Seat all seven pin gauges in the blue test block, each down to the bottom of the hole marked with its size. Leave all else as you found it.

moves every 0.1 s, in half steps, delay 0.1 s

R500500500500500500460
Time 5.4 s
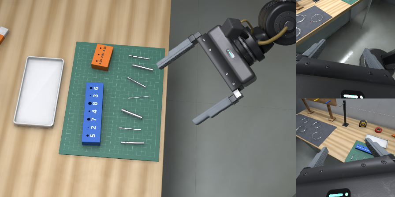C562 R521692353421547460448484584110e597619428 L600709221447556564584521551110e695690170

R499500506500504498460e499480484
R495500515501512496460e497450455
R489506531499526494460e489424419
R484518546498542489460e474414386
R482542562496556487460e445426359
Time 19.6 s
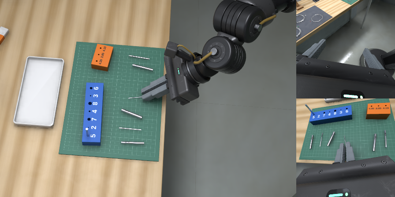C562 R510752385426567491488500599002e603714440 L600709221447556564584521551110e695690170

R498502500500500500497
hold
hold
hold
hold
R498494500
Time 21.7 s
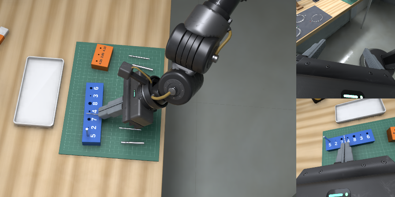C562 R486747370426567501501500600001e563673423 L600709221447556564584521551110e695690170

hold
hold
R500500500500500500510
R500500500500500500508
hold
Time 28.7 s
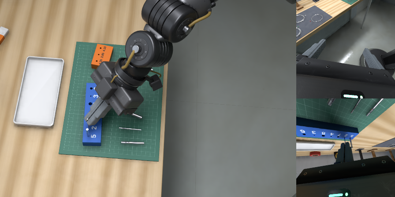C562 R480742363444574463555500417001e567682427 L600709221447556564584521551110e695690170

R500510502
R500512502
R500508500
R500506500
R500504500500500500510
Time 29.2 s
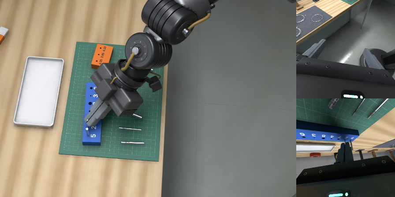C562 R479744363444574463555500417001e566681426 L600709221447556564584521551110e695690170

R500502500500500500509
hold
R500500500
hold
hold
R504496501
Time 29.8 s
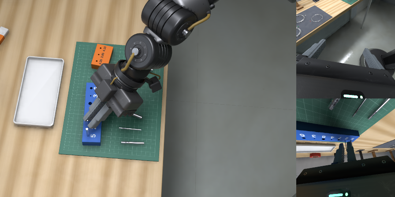C562 R479745363444574463555500417010e566681426 L600709221447556564584521551110e695690170

R508492503
R512488510505496505500
R519484519512488510500
R529484531526478516500
R535484542540468525500
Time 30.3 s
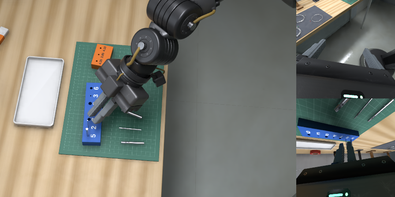C562 R483742367442574465561510422010e572691430 L600709221447556564584520551110e695690170

R542488552557456534500
R545490558573446539515
R546492563585438537500
R548492565592436534500e550512529
R548494563596434530500e550504529
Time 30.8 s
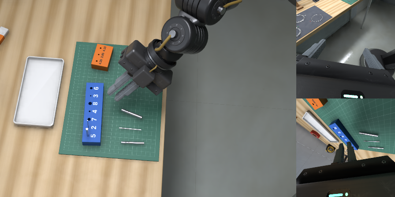C562 R494739381433572481574564480025e584700437 L600709221447556564584520551110e695690170

R551496561599436525500
R551502557603436517500
R551510557604438509500e532506514
R548518553601440503500e527512509
R545524548596446498500e523508508
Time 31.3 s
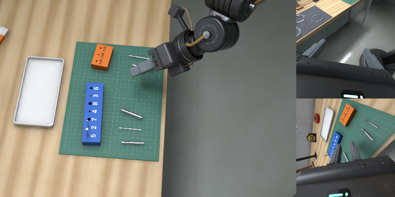C562 R507740396428569504551549571025e595701441 L600709221447556564584521551110e695690170

R540528539584454494500
R534526530566464493500
R523520522546476493500
R514514514527486494500
R505508507513492496500
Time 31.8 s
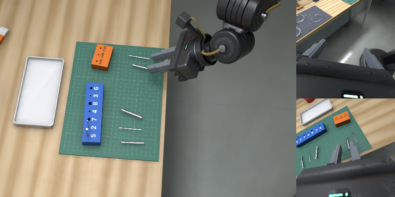C562 R514746403428566519527502596025e598701443 L600709221447556564584521551110e695690170

hold
hold
hold
R498506500500502500493
R496512501
R491520503500500500493e513532494
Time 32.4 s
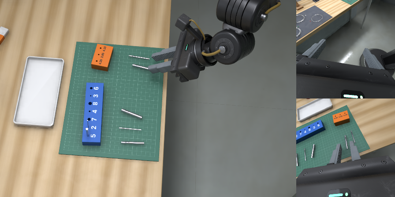C562 R514747403428567519526500597020e598702443 L600709221447556564584521551110e695690170

R489524504e522552489
R489524504e520548489
R491518503e513530492
R496512501
hold
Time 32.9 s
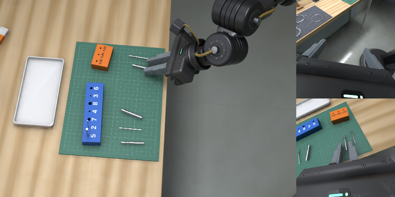C562 R511752404428567519526500597018e602711441 L600709221447556564584521551110e695690170

R500502498
hold
hold
R500502498500500500493
hold
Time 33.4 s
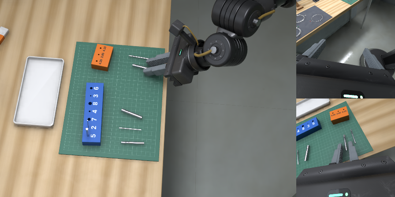C562 R511752404428566520526500597017e602711441 L600709221447556564584521551110e695690170

R500502500500500500493
R500502502500500500496
hold
R500502502500500498497
hold
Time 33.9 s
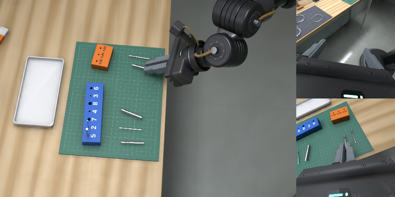C562 R511752404428566519526500597006e602711441 L601709221447556564584521551110e695690170

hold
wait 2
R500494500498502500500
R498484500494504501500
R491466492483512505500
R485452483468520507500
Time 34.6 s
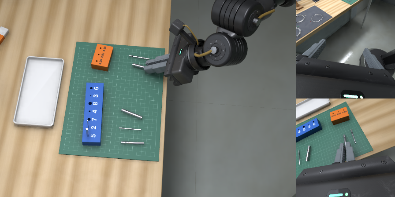C562 R511751404428567519528503596006e600709441 L600709221447556564584521551110e695690170

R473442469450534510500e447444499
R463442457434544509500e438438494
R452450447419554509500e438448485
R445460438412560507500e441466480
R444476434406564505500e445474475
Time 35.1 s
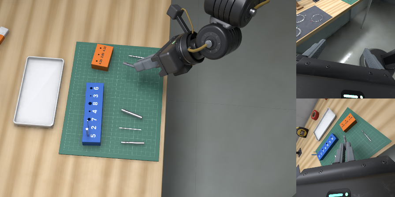C562 R503738394427568509555550566006e586697438 L600709221447556564584521551110e695690170

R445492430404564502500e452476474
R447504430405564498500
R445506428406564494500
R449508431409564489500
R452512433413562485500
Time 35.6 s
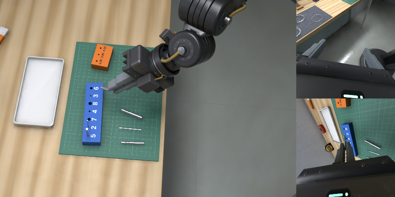C562 R489737377429570493569568475006e573690431 L600709221447556564584521551110e695690170

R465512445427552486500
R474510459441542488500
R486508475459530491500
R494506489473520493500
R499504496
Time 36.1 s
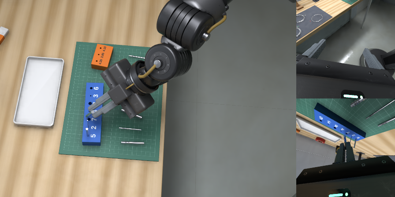C562 R481739366431571483554534423006e567681427 L600709221447556564584521551110e695690170

hold
hold
R502500500500500500500
hold
R500500498500502498500
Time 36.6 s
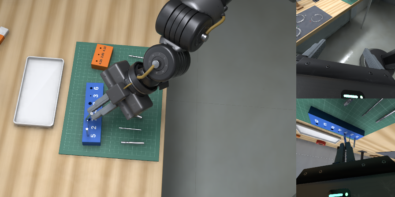C562 R481740366432571482553531421006e567682427 L600709221447556564584521551110e695690170

R500500498505504493500
R500498500510504488500
R502498502513506484500
R502500502508504487500
R502504500
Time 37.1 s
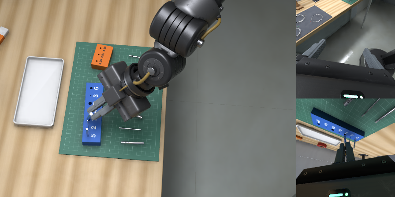C562 R481739366438578490553531421006e561667420 L600709221447556564584520551110e695690170

R502506502
R500506502
R500502500
R502502498
R503502496
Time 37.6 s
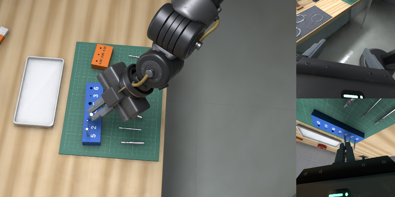C562 R481740366439578490553531421006e560666420 L600709221447556564584521551110e695690170

hold
R500500498495500495500
R500500502486500489500
R497498506478500484500
R495498507474500484500
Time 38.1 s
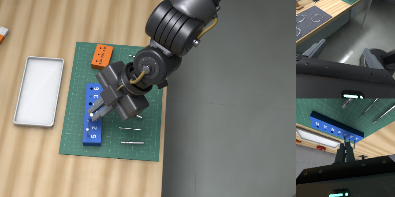C562 R481740366443581483554521419006e562668422 L600709221447556564584521551110e695690170

R494500509474500484500
R495500507476500484500
R495500507482502489500
R497500504491502494500
R500502502
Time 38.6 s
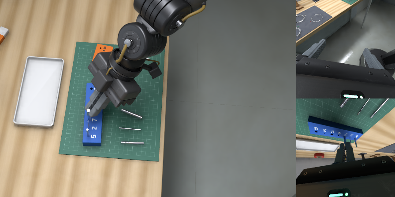C562 R480741368453582469555501417006e563672424 L600709221447556564584521551110e695690170

hold
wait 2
R500502500
R500504502
R500504502
hold
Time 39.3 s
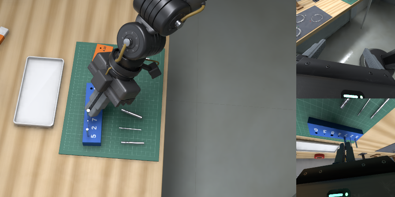C562 R480741368453582469555501417006e563672424 L600709221447556564584521551110e695690170

hold
hold
R500504500
R500508500
R500510500
R500508500
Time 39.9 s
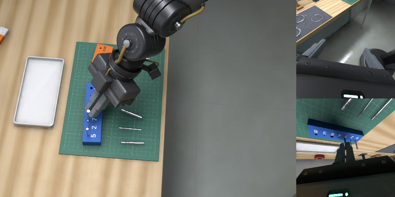C562 R480743368453583469555501417006e563672423 L600709221447556564584521551110e695690170

R500506500
R500504500500500500510
R500502500500500500508
hold
hold
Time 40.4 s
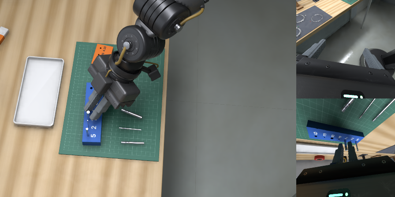C562 R480744368453582469555501417014e563672423 L600709221447556564584521551110e695690170

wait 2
R504496501
R505492505500498500500
R512486512504494503500
R519484519511486508500
R530484529521474518500
